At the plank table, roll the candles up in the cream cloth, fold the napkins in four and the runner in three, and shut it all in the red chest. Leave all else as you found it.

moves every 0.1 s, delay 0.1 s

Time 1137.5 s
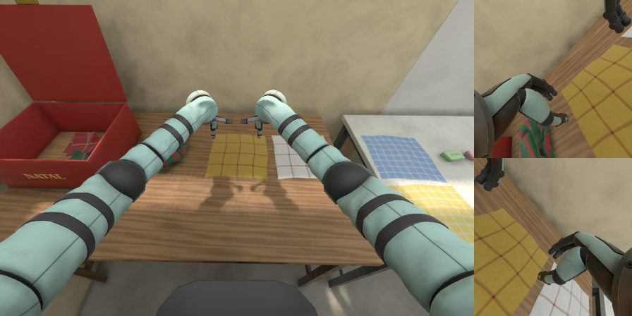C550 R523624391500600499500501600039t513513604i518565606m503566606e558582302 L479624391500600499501499400040t512487605i518434605m503434605e442582303 E500546

R501516498e497527502 L501516498e503527502
R500515499e496527502 L501515498e504528502
R499513499e495528502 L500512499e505529501
R500506498e495526501 L500506499e505526501
R500499498e494513500 L500499498e506513500
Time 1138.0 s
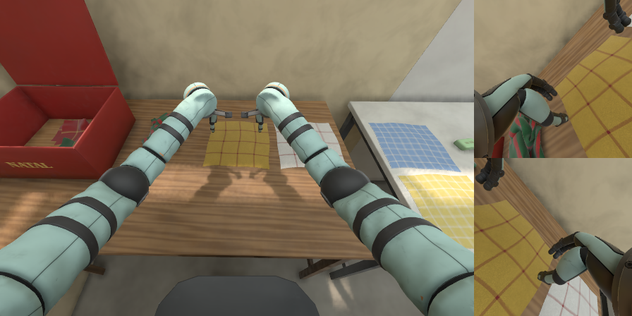C553 R523620386500600499500501600039t513513604i518565606m503566606e556587297 L479620386500600499501499400040t512487605i518434605m503434605e443586298 E500546

hold
hold
hold
hold
R502509498501501500500 L501510500500501500500
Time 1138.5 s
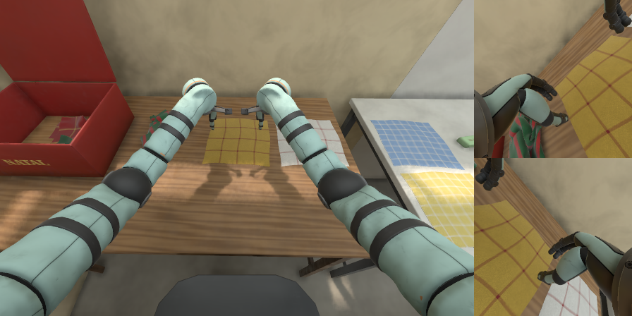C553 R522619386500600499500501600039t513513604i518565606m503566606e555587297 L479619386500600500501500400040t512487605i518434605m503434605e444587298 E500546

R503519496501503500500 L502520500501503500500
R504526495500504500500 L504526500501504500500
R505529494500503500500 L504529500500504500500
R504524495500503500500 L504524499500503500500
R502517496 L503517499501502500500
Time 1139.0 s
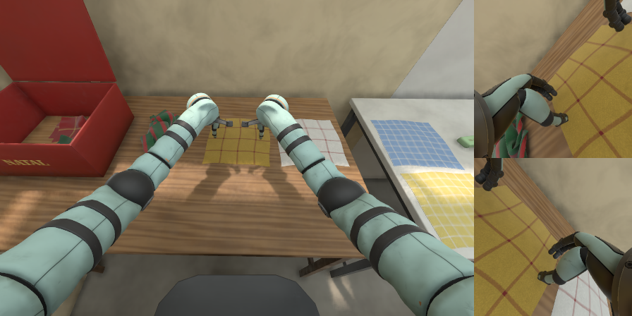C553 R525633384500600500506500600039t513513604i518565606m503566606e556592293 L481633386500600500494500400040t512487605i518434605m503434605e445588297 E500546

R501512497 L501512498
R500510498 L500509498
R500507498 L500507498
R500504499 L500504499
hold
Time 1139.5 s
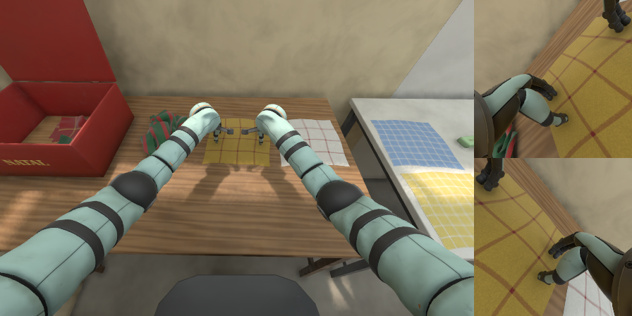C553 R525639384500600500506500600039t513513604i518565606m503566606e555593293 L482639387500600500494500400040t512487605i518434605m503434605e447588297 E500546

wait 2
R500499498 L499500498
R501501498 L499501498
R500503498 L500503498
R500504499 L500504498
R500505499i500500499
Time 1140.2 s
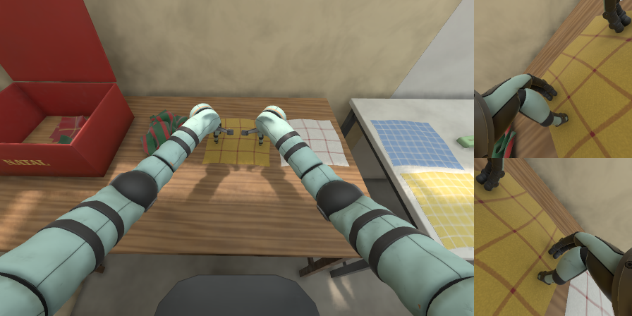C552 R525639384500600501506499600039t513513604i518565606m503566605e555593294 L482639387500600501494501400039t512486604i518434605m503434605e447588298 E500546

Lt501502500
R501504499 Li500501500
hold
Lm501500501
Lm501500501
Lt501502501
Rt500505500i500496500m500495500 Lt500496500i500505500m500505500
hold
